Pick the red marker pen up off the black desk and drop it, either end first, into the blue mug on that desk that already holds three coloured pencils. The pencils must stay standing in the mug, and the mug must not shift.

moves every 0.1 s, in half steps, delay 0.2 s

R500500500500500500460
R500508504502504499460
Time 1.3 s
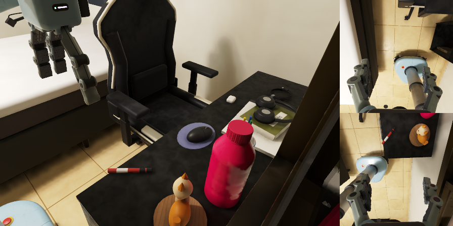C536 R464541326500600500574500433104e445490249 L371581469499600500575500433104e320536411

R500520513504510500460
R499542528507522501460
R500564545510536502463
R499582559507546501500
R498590566505550502500
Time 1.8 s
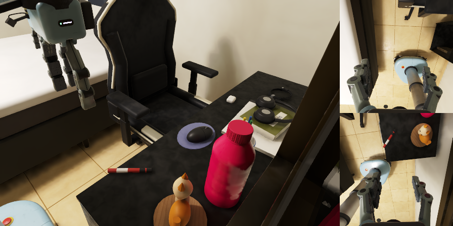C536 R464545329500600503568502427069e442500252 L371581469499600500575500433104e320536411

R494594571504552500500
R494592571502552499500
R494584566497550499500
R494576562491544500500
R493558548491534500500
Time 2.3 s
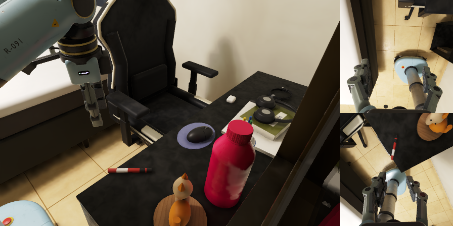C536 R464569345500600507531507405046e422533277 L371581469499600500574500433104e320536411

R494536532492522502500
R497518515496512500500 L499498498
hold
hold
hold
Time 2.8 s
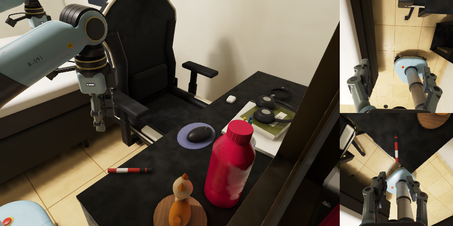C536 R462582356500600500505500400046e411541297 L371581469499600500574500433104e320536411

hold
R500500500
R500508500e501508502 L498508501e500508500
R500520500e501520502 L498520501e500520500
R500532500e501534502 L499534498e500536500
R500544500e500542500 L499544498e500544500
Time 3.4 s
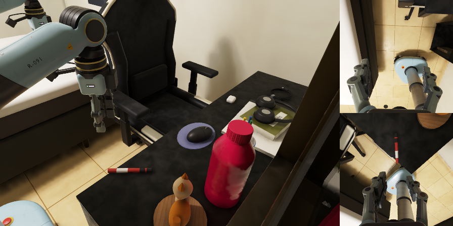C536 R462583356500600500505500400046e411542297 L371582469499600500575500433104e320537411

R499554498e498546501 L499554498e499546498
R499552498e496544502 L500552500e500544500
R498546501e498542501 L500546500e500542500
R500538500e501542502 L500538500e500542500
R499538498e503542501 L500538500e500544500
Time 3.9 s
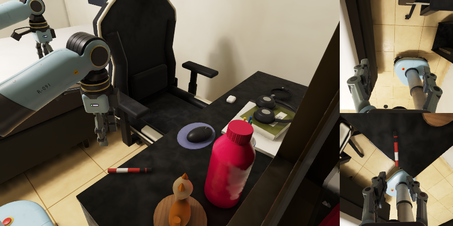C536 R462596356500600500505500400046e411552297 L371594469499600500574500433104e319547411

R499540498e503544501 L500540500e500544500
R500542500e501544502 L500542500e500544500
R500544500e501544502 L500544500e500544500
R500542500e501544502 L500542500e500544500
R499542498e501544502 L499540498e500544500
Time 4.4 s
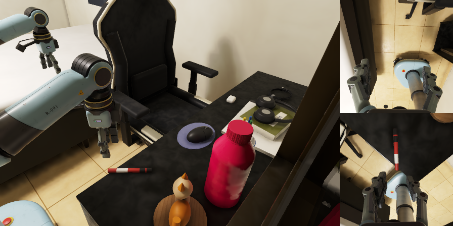C536 R462607356500600500505500400046e411564297 L371605469499600500574500433104e319559411

R500540500e503542501 L499540498e500544500
R500540500e501542502 L500542500e500544500
R500536500e503542501 L500536500e501544502
R500526500e505540502 L500524500e502540504
Re505524502 L500510500e501524502
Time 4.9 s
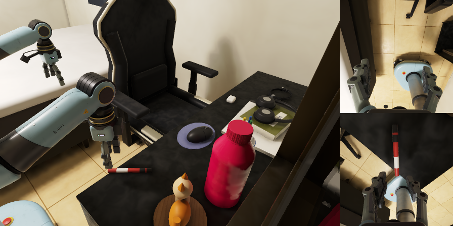C536 R462618356500600500505500400046e411575296 L371617469499600500574500433104e319570411

hold
hold
hold
hold
R497516499498500501490
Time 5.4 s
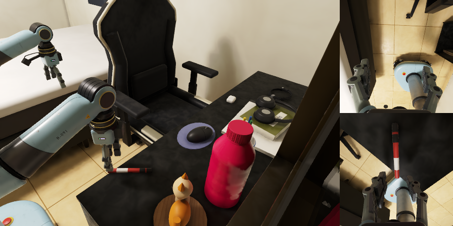C536 R462620356500600500505500400046e412580296 L371618469499600500574500433104e320575411

R496532497
R496542497
R499540498
R499532498
R499520498
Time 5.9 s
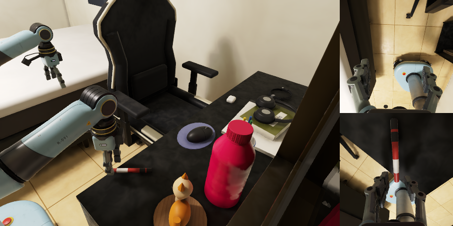C536 R462627356500600499505499400036e410581297 L371619469499600500574500433104e320575411

hold
R500502500
R500500500500500500464
hold
hold
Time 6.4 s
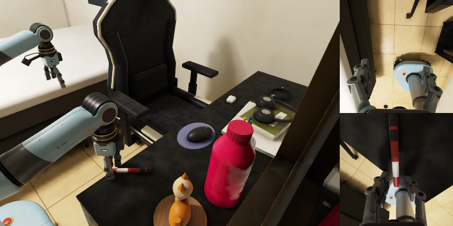C536 R462630356500600499505499400036e409581297 L371619469499600500574500433104e320575411

hold
hold
hold
hold
hold
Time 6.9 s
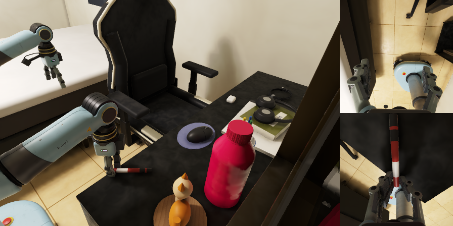C536 R462631356500600499505499400014e409581297 L371619469499600500574500433104e320575411

R502492499497492495500
R504482498491482491500
R511468499482466482500
R521456501473454478500
R533448503467448474500
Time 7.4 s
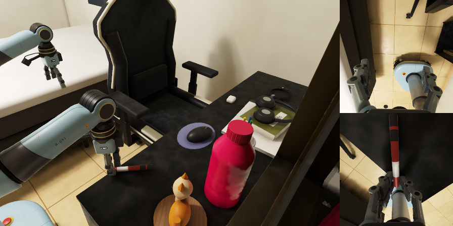C536 R462628355504600496514495401014e408581298 L371619469499600500574500433104e320575411

R546446506463446476500
R556446507460446478500
R564448510458446479500
R567448513456446480500
R571446515454446481500
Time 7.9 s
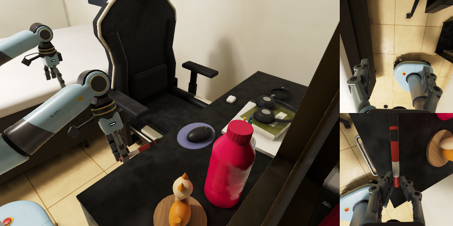C536 R473615357531592474552461424014e404582312 L371619469499600500574500433104e320575411

R574444516452446484500
R576444517450446485500
R580446520449448484500
R581446521448450482500
R581446521448450482500
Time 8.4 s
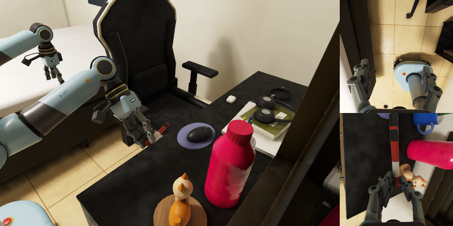C536 R492601361559571462569431478014e406578325 L371619469499600500574500433104e320575411

R583446522447450484500
R585446521446452483500
R585448521443452482500
R583452522443454480500
R583452522443454480500
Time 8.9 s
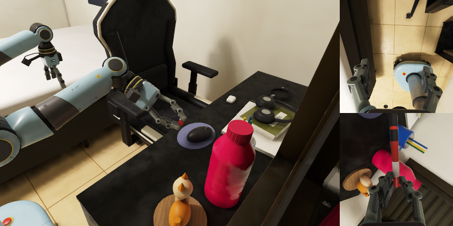C536 R514588367583543465555427541014e412575329 L371619469499600500574500433104e320575411

R583456522443456480500
R583458522441458481500
R581464521439460482500
R577466519439460482500
R568474514442464483500
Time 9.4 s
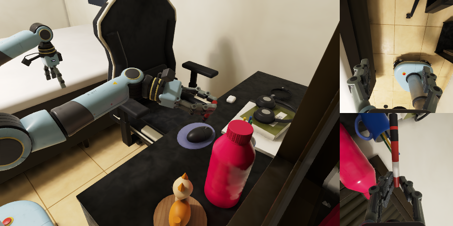C536 R535577373598514486519456588014e421572326 L371619469499600500574500433104e320575411

R559480510448472486500
R542488508461480491500
R526492502475488495500
R512496501
R504498500497498499500
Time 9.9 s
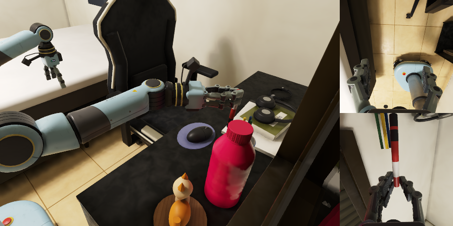C536 R550572376600501506494495600014e431567321 L371619469499600500574500433104e320575411

hold
R499500498
R501500497
R512500501
R524504503
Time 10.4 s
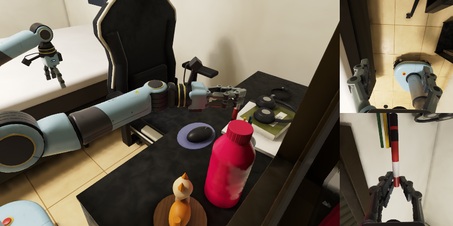C536 R551572376600500509491500600014e432567321 L371619469499600500574500433104e320575411

R531510504
R531516504
R523520502
R513524503
R505530502
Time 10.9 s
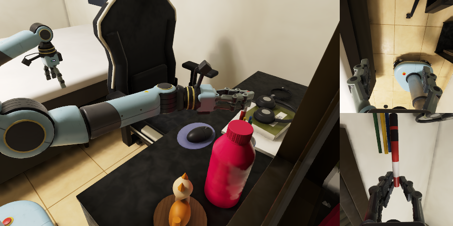C536 R558574377600500509491500600014e437562325 L371619469499600500574500433104e320575411

R501530502
R500526500
R500518500
hold
hold
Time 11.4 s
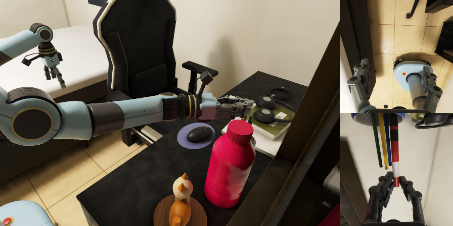C536 R559581377600500509491500600014e439558329 L371619469499600500574500433104e320575411

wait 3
R499498498
hold
R499498498
hold
hold
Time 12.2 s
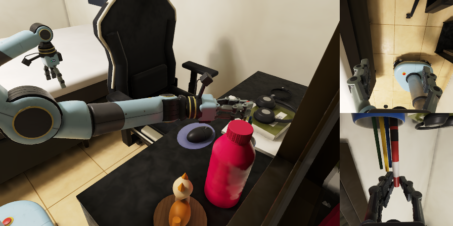C536 R559582377600500509491500600014e439558329 L371619469499600500574500433104e320575411

R499500498500500500520
hold
hold
hold
hold
hold
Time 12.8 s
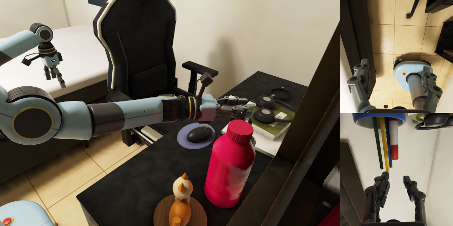C536 R559582377600500509491500600034e439558329 L371619469499600500574500433104e320575411

R493494499
R481486498
R462474497500500500526
R441464494
R426464491
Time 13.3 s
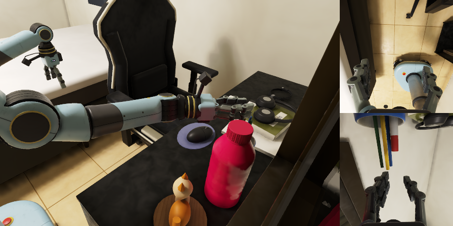C536 R558581376600500509491500600034e437560327 L371619469499600500574500433104e320575411

R423468490
R436474493
R458482497
R479492498
R492496497
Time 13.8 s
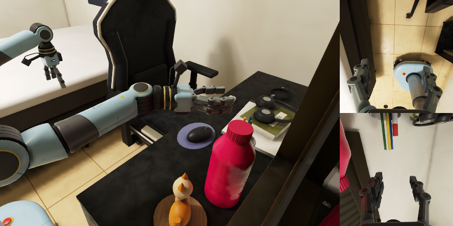C536 R541573375600501509491500600060e425573316 L371619469499600500574500433104e320575411

R497500499500500500500
hold
R500498500
hold
hold
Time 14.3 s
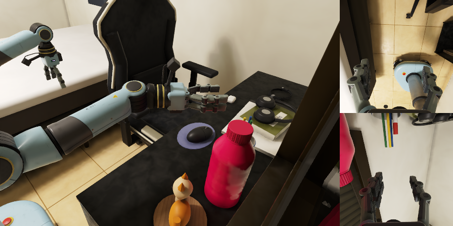C536 R538572375600500509491500600060e423574315 L371619469499600500574500433104e320575411

hold
hold
hold
hold
hold
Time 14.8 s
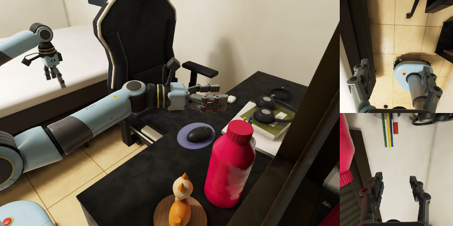C536 R538572375600500509491500600060e423574315 L371619469499600500574500433104e320575411

hold
hold
hold
hold
hold
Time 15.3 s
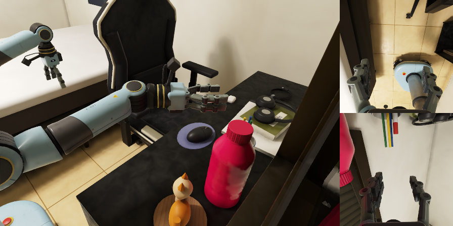C536 R538572375600500509491500600060e423574315 L371619469499600500574500433104e320575411

hold
hold
hold
hold
hold
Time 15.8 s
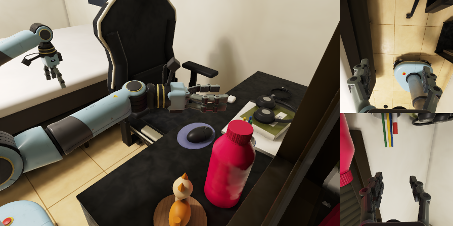C536 R538572375600500509491500600060e423574315 L371619469499600500574500433104e320575411

done
